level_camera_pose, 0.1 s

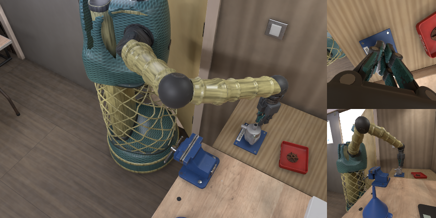R 458 1087 838, 1 100 1, 33 1 -95, 8. Base. Camera 1199, 0 77 64, 100 0 0
R615772459501600501533501405008 B500500500

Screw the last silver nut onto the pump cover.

R615773460501600501533501405000
